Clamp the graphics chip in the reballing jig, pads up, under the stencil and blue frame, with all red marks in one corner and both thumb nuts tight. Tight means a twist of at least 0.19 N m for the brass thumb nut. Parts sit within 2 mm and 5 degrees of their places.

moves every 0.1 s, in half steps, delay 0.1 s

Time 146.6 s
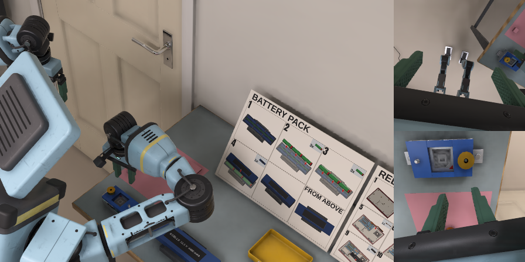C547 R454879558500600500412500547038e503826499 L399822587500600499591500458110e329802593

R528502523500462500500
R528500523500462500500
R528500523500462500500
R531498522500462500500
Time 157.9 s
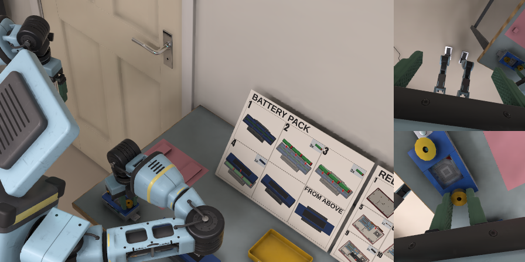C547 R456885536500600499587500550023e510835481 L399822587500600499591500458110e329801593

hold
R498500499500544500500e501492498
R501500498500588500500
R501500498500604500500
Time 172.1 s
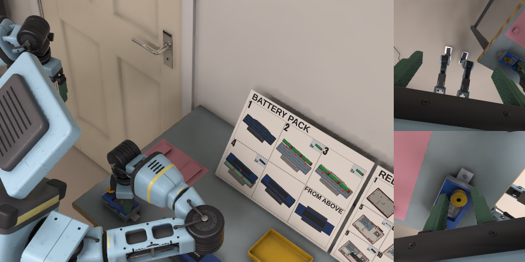C547 R456885538499600500507500400036e510834481 L399822587500600499591500458110e329803593

R500500500500396500500e500498500
R500500500500398500500
R500498500500398500500
R500498500500396500500e500500500
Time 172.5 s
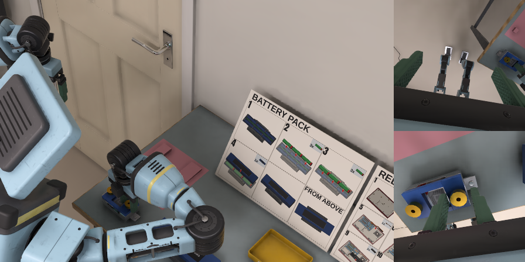C547 R456885537499600500575500434036e510835481 L399822587500600499591500458110e330803593

R500500500500396500500
R500502500500398500500
R500502500500398500500e499500502
R502500501500404500500
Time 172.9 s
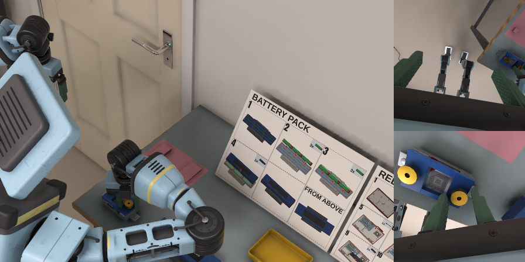C547 R456885536499600499600501506036e510835481 L399822587500600499591500458110e330803593

R500498500500440500500
R500500500500478500500
hold
hold
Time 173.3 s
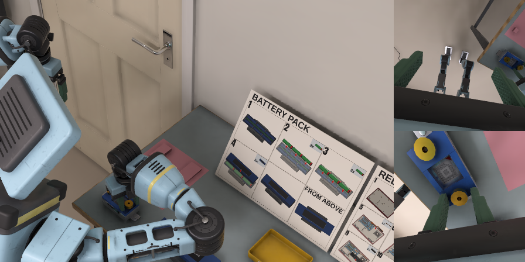C547 R456885536500600499586501550036e510835481 L399822587500600499591500458110e330803593

R500500500500502500495
hold
hold
R500500500500500500495
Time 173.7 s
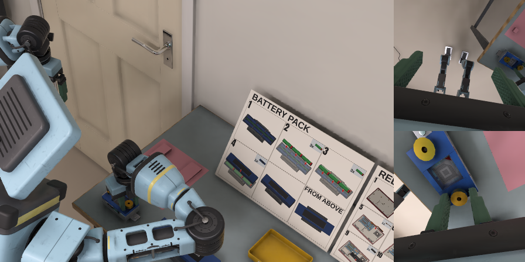C547 R456885536500600499587501550031e510835481 L399822587500600499591500458110e330803593

hold
R500500500500500500495
hold
R500500500500500500495
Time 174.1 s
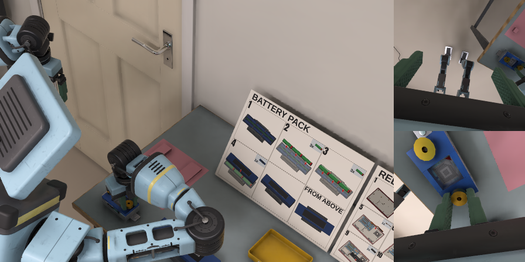C547 R456885536500600499587501550024e510835481 L399822587500600499591500458110e330803593

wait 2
R500500500500506500500
R500500500500544500500
R500500500500584500500
R500502500498602499505e499496502
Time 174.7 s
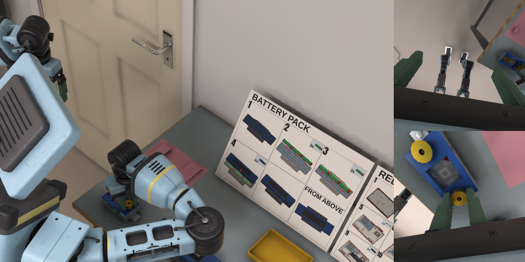C547 R456885536500600499593501538023e510836481 L399822587500600499591500458110e330803593

R500502500498604499500
R500502500500606500500
R500502500500606500500e501496498
R500502500500606500500
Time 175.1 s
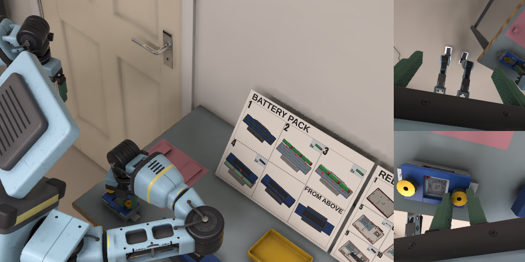C547 R456885537499600499592500462023e510835482 L399822587500600499591500458110e329802593

R501502498500606500500
R501502498500606500500
R501502498500606500500e501494498
R501502498500606500500
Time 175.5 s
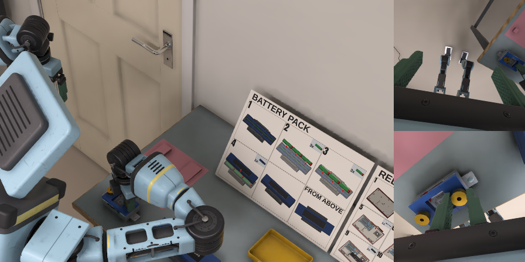C547 R456885538499600500537501407023e510835482 L399822587500600499591500458110e329802593

R501502498500606500500
R501502498500606500500e500494500
R501502498500606500500 Le498498499
R502502497500606500500
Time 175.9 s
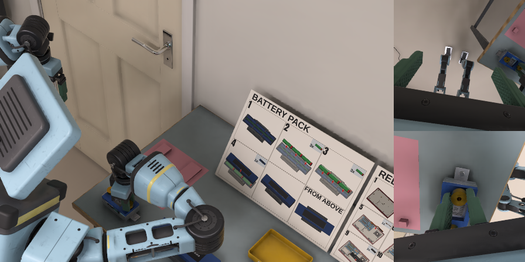C547 R456885538499600501459501409023e510834482 L399822587500600499591500458110e330803592

R502502497498606499500
R502502497497606501500
R501502498499606502500
R501502498500606500500
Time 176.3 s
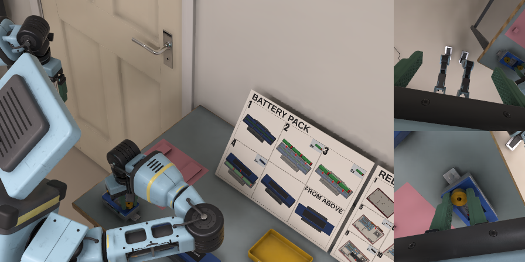C547 R457885538500600501406500465023e510833481 L399822587500600499591500458110e329803592

R502502497498608499500e500496500
R502502497498606499500
R500502496500606500500
R500502496500606500500e500496500
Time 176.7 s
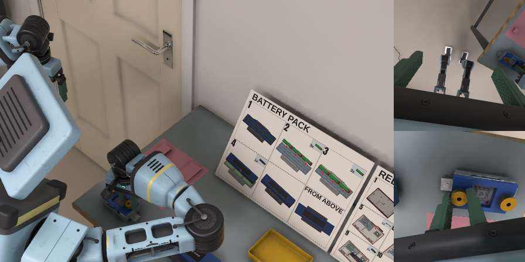C547 R457886538501600501410500543023e510833481 L399822587500600499591500458110e329803592

R500502496497606501500
R500502496497606501500
R499502497500606500500e500494500
R500502496500606500500
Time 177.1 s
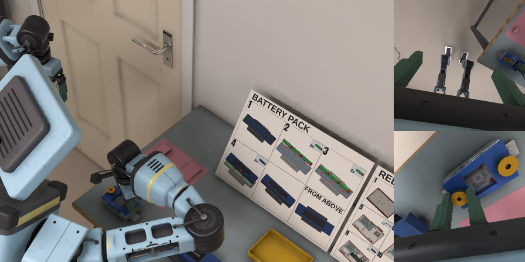C547 R457886537501600500468500595023e510832481 L399822587500600499591500458110e330803592

R500502496499598502500
R500502496497562501500
hold
hold
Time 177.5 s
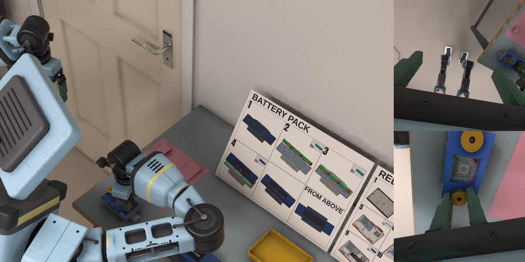C547 R457886537501600500533500594023e510832481 L399822587500600499591500458110e330803592

hold
R499502497500500500515
R499502497500500500513
R501500498
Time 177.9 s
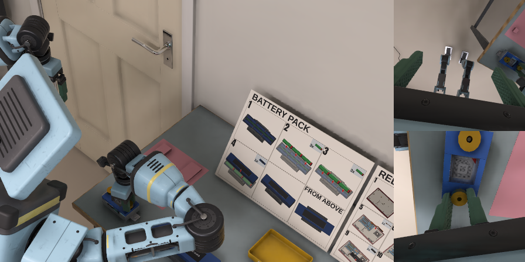C547 R457886536501600500535500594031e510832481 L399822587500600499591500458110e330803592

hold
R500498500500490500500
R499500502500476500500
R499500502500452500500e498496503
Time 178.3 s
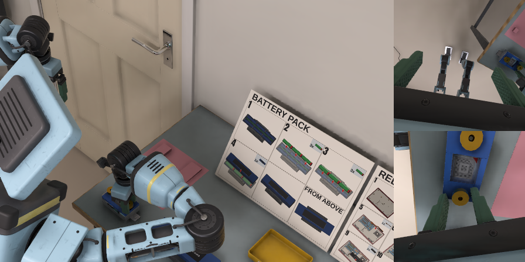C547 R457886536501600500532500595036e510832481 L399822587500600499591500458110e330803592

R500500500500422500500
R500498500500404500500
R500500500498398499500e499500502
R500500500500396500500 Le500500500
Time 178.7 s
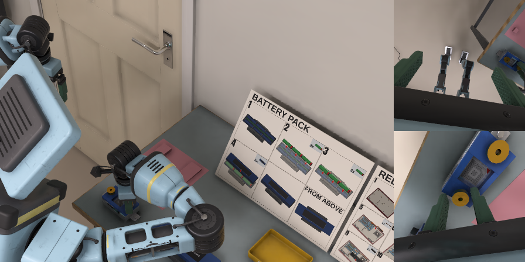C547 R457886536501600500480500598036e510832481 L399822587500600499591500458110e329803592

R499502502500396500500e500500500
R498502499500396500500 Le503508499
R499496502502398501500e500496500
R499502497500398500500
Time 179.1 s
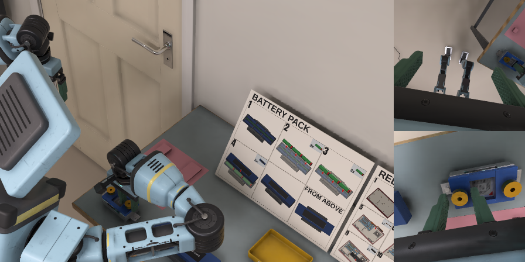C547 R457885538501600501417500555036e510833481 L399821587500600500591500458110e329801592

R502496501501396498500
R501502498500396500500e500500500
R500502500500398500500
R500500500500398500500
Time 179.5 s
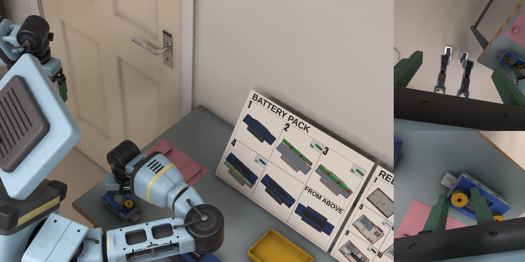C547 R457886538500600501402500481036e510833481 L399822587500600500591500458110e330803592

R500500500500396500500
R500500500500396500500e500500500
R500500500500398500500
R500500500500398500500
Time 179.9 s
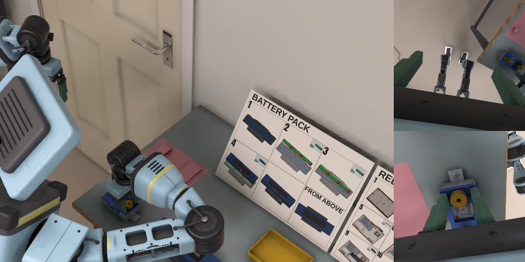C547 R456886538499600501443500418036e510834481 L399822587500600499591500458110e330803592

R500500500500396500500e500500500
R500500500500396500500
R500500500500398500500
R500500500500396500500e500502500
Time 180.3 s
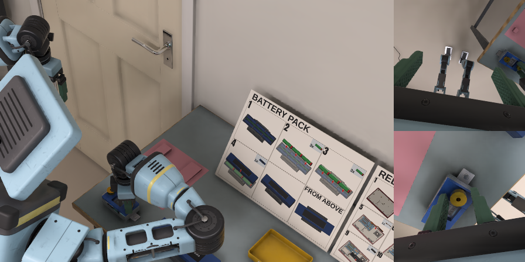C547 R456886538499600500517501402036e510834481 L399822587500600499591500458110e330803592

R500500500500396500500
R500500500500398500500
R500500500500398500500e499500502
R500500500500396500500
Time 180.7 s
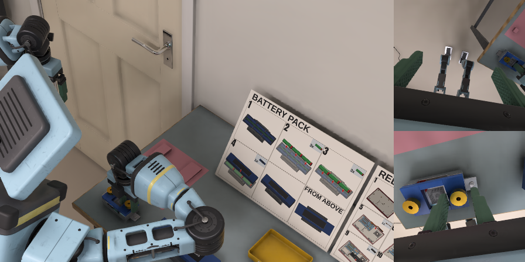C547 R456886537499600499581501442036e510835481 L399822587500600499591500458110e330803592

R500500500500396500500
R500500500500396500500e499502502
R500500500500398500500
R500500500500420500500
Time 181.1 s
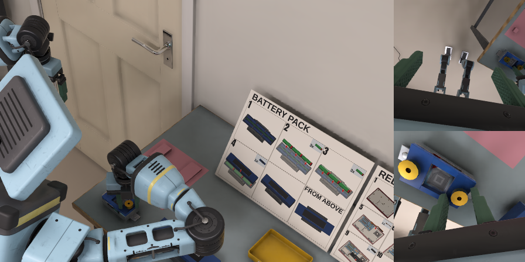C547 R456886536499600499599501516036e510836481 L399822587500600499591500458110e330803592

R500500500500460500500
hold
hold
R500500500501502498495
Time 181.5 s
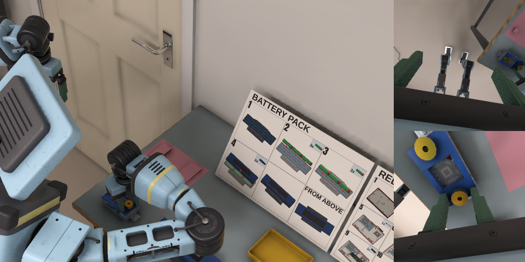C547 R456886536500600499586501551036e510836481 L399822587500600499591500458110e330803592

hold
R500500500500500500495
hold
R500500500500500500495
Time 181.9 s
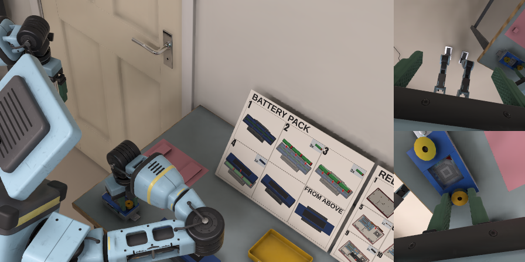C547 R456886536500600499586500550027e510836482 L399822587500600499591500458110e330803592

hold
R498500499500500500495
hold
R498500499500508500500
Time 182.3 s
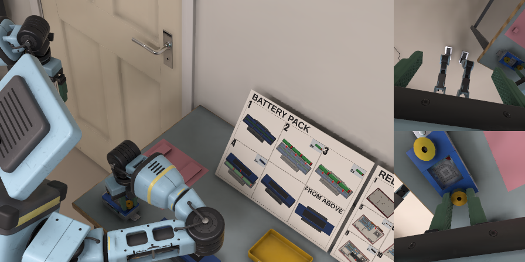C547 R456886536500600499587500550023e510836482 L399822587500600499591500458110e330803592

R498500499500544500500e500494500
R498500499499584502500
R498500499499602502505
R498500499499604502500e500496500
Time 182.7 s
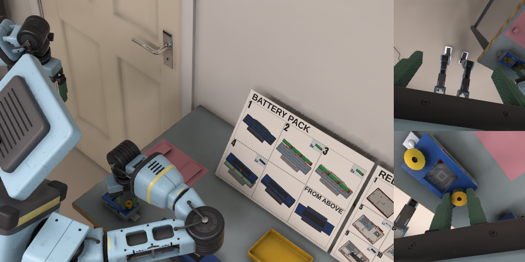C547 R456886537500600499598500520023e510836482 L399822587500600499591500458110e330803592

R498500499500606500500
R501500498500606500500
R501500498500606500500e499496497
R501500498500606500500
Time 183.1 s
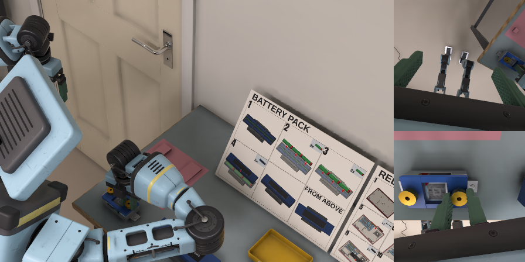C547 R456886537499600500583500444023e510835482 L399822587500600499591500458110e330803592

R501500498500606500500
R501502498499606502500e501496498
R501502498499606502500
R501502498500606500500
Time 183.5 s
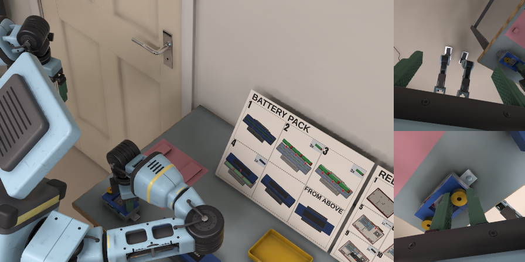C547 R456886538499600500518500402023e510834482 L399822587500600499591500458110e329803592

R501502498500606500500
R501502498500606500500e500494500
R501502498498608499500 Le499496502
R502502497498606499500e500496500
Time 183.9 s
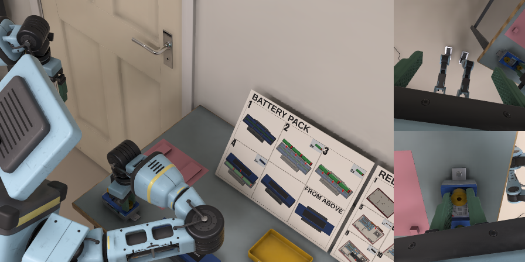C547 R456886538499600501442500418023e510834481 L399822587500600499591500458110e330803592

R500502496500606500500
R500502496500606500500
R500502496498606499500
R500500496497606501500e500494500
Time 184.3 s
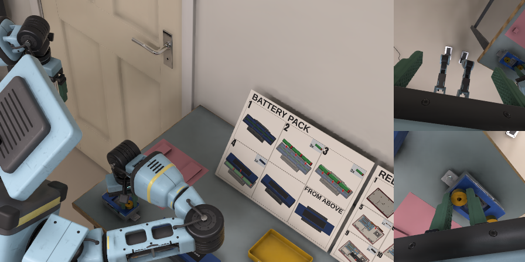C547 R457886538500600502401500485023e510833481 L399822587500600499591500458110e330803592

R500500496499606502500
R500500496500606500500
R500502496498606499500
R500502496497606501500e500494500
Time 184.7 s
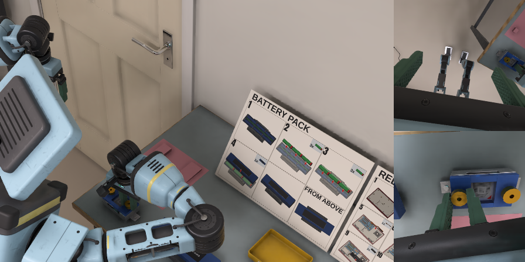C547 R457886538501600501420500560023e510833481 L399822587500600499591500458110e330803592

R499502497499606502500
R499502497500606500500
R499502497498606499500
R499502497497598501500e500494500
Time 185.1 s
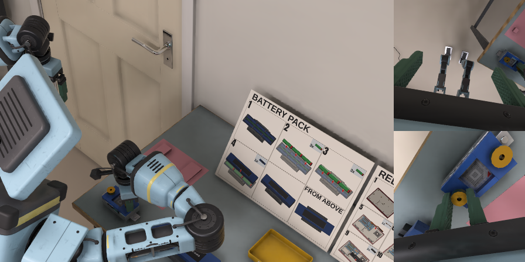C547 R457886537501600501488500599023e510832481 L399822587500600499591500458110e330803592

R499502497499562502500
hold
hold
hold
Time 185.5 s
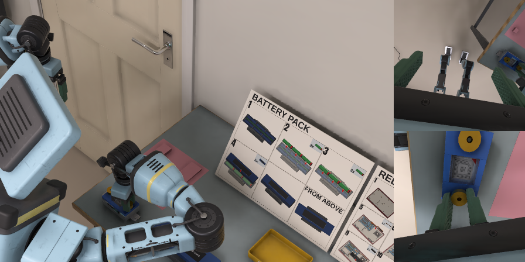C547 R457886537501600500534500594023e510831481 L399822587500600499591500458110e329803592

R499502497500500500514
R499502497500500500513
hold
hold
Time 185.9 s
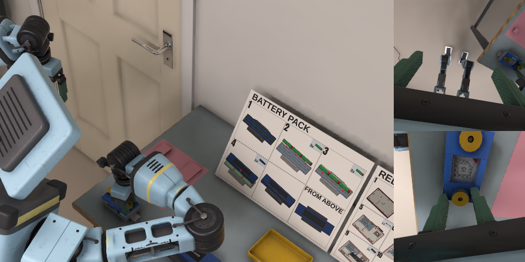C547 R457886536501600500534500594036e510831481 L399822587500600499591500458110e329803592

R502500501500496500500
R499500502500484500500
R499500502500466500500
R500498500500436500500
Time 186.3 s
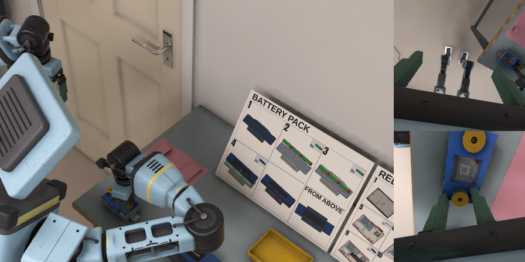C547 R457886536501600500526500597036e510832481 L399822587500600499591500458110e329803592

R500498500500410500500
R500500500500400500500e499498502
R500500500500398500500
R500500500500396500500
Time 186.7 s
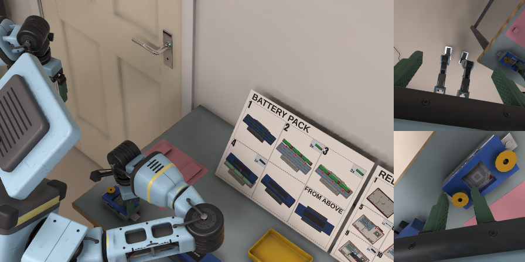C547 R457886537501600500461500592036e510832481 L399822587500600499591500458110e329803592

R500500500500396500500
R500500500500396500500e500500500
R500500500500398500500
R500500500500398500500
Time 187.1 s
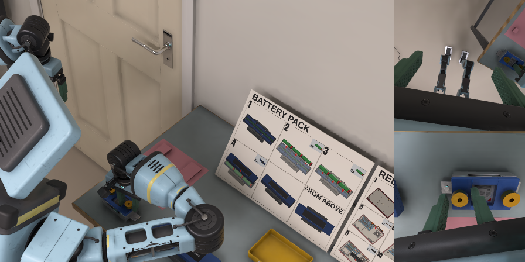C547 R457886537501600501408500538036e510833481 L399822587500600500591500458110e329802592

R500502500500396500500e500502500
R500500500500396500500
R500500500500398500500
R500500500500398500500
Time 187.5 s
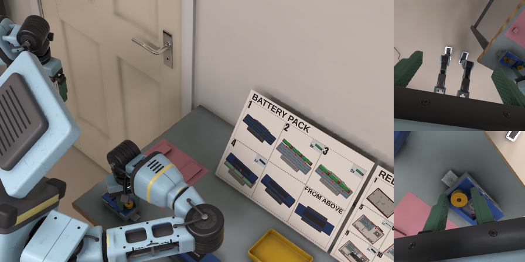C547 R457886538500600501407500462036e510833482 L399822587500600500591500458110e329802593

R500500500502396501500e501500498
R500500500500396500500
R501498498500396500500
R500496500500398500500e500498500
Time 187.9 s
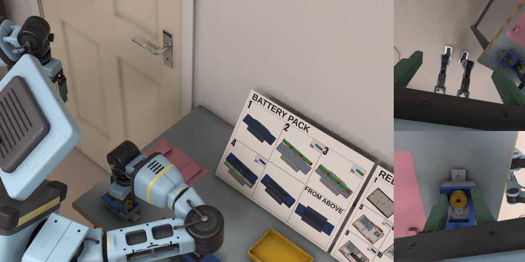C547 R456886538499600501461500408036e510834482 L399822587500600499591500458110e330804592

R500502500500398500500
R499502502500396500500
R500502500500396500500e500500500
R500500500500398500500
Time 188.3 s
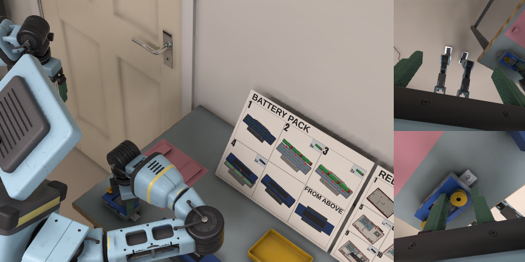C547 R456886538499600500537500407036e510835482 L399822587500600499591500458110e330803592

R500500500500398500500
R500500500500396500500e500502500
R500500500500396500500
R500500500500398500500
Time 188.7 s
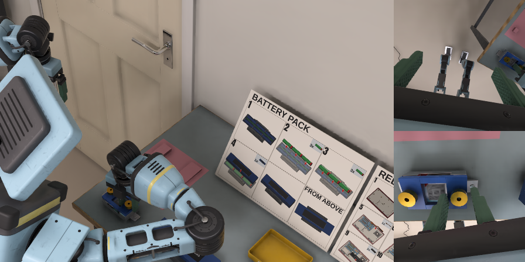C547 R456886537499600500591501459036e510835482 L399822587500600499591500458110e330803592

R500500500500398500500e499500502
R500500500500396500500 Le497494501
R500500500500404500500
R502500501500440500500
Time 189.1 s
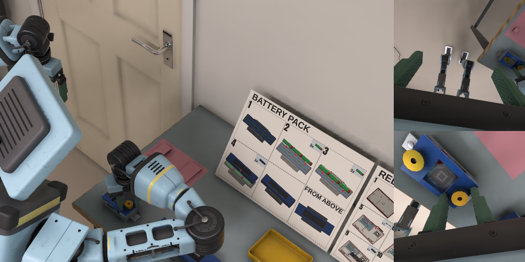C547 R456886536500600499594500534036e510835481 L399822587500600500591500458110e330803592

hold
R500500500
hold
hold
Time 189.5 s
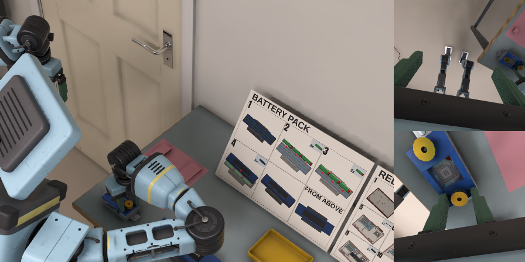C547 R456886536500600499587501550036e510835481 L399822587500600499591500458110e329803592

hold
R500500500500500500492
hold
R500500500500500500492
hold
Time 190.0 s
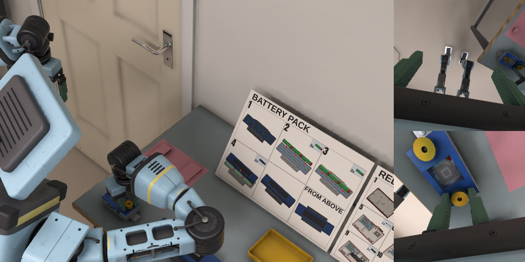C547 R456886536500600499587501550028e510835481 L399822587500600499591500458110e330803592

R498500499500500500492
hold
R498498499500522500492
R500498500500564500500
